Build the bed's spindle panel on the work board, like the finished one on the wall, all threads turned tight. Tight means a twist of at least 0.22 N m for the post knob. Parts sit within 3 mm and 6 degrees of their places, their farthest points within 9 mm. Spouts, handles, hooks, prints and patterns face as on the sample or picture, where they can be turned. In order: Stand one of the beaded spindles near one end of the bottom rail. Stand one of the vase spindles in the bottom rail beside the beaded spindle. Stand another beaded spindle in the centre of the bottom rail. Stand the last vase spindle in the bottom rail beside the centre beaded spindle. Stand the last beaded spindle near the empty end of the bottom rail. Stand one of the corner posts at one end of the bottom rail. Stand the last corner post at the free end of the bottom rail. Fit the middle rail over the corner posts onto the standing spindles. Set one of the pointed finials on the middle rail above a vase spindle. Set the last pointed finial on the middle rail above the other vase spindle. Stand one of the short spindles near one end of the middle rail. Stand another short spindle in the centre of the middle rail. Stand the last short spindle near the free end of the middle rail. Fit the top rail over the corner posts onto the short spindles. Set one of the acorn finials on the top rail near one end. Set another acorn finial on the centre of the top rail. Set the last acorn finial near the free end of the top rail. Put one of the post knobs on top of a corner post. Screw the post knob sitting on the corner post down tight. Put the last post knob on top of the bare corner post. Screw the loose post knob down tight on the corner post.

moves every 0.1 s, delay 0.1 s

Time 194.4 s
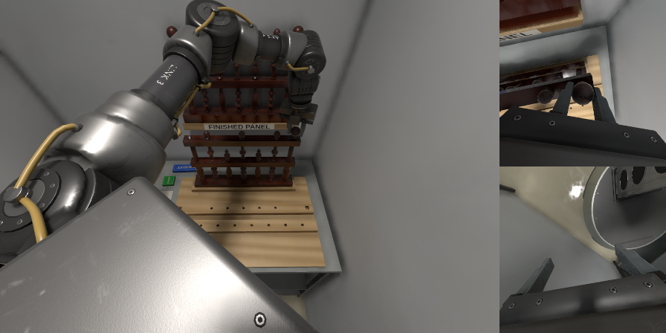C551 R550752175499600502423498564110e557629136 L542625393510599513591496459034e480539365 E539550

L497503503
hold
L499503502
L500503502
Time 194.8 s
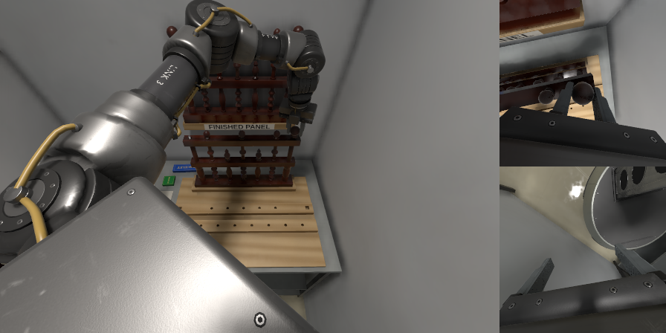C551 R550752175499600502423498564110e557629136 L542625393510599513591496459034e480539365 E539550

hold
L501503502
L502503502
L503503502
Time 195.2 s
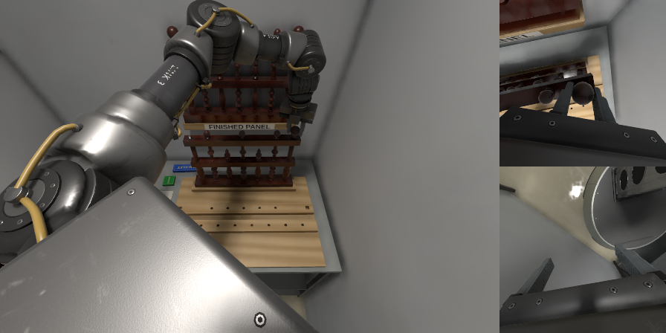C551 R550752175499600502423498564110e557629136 L542625394509599512591497459034e481539365 E539550

hold
L502503500
L502503499
L502503499
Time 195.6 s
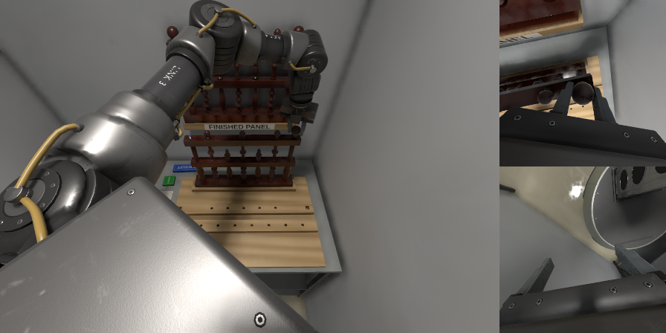C551 R550752175499600502423498564110e557629136 L543625394509599513591497459034e482539365 E539550

L502503498
L503503498
L502503498
L501503498
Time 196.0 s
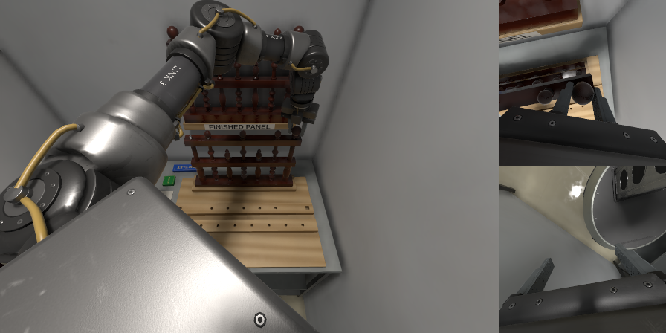C551 R550752175499600502423498564110e557629136 L543625393509599513591497459034e483539364 E539550

hold
L499502499
L499502500
L498503501
